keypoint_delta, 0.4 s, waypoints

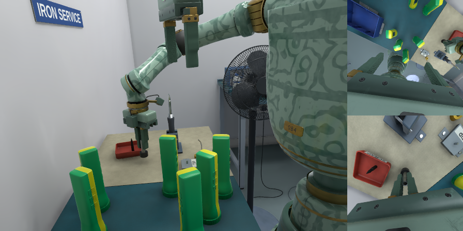R -129 336 739, -1 100 0, 80 0 -61, 12. L 11 41 484, 0 100 0, -29 0 96, 110. Base. Camera 400, -2 31 95, 100 7 0

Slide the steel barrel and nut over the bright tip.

R530360526511500493493500510 L500500500 B500500500
